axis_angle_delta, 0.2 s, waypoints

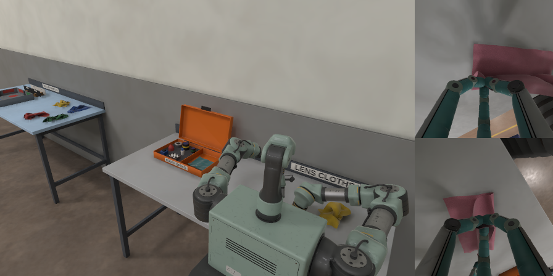R 406 56 67, 1 23 -97, -23 95 22, 0, tips 0 -8 144, 6 1 144, -7 4 144. L 574 194 65, -21 -5 -98, -12 -99 7, 0, tips 0 9 144, 6 -2 143, -6 -3 143. Base. Camera -547 -220 966, 72 54 -43, 60 -80 1

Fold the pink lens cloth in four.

right position: -1.7 1.8 1.8; rotation: 0.40 0.90 0.16 0.1; thumb: 0.0 1.0 -0.6; index: -1.6 -0.6 -1.0; middle: 1.6 -0.9 -1.0
left position: -1.2 1.3 1.8; rotation: -0.03 1.00 -0.03 0.2; thumb: 0.0 -1.1 -0.6; index: -1.4 0.6 -0.9; middle: 1.5 0.8 -1.0
base: 0.0 0.0 0.0
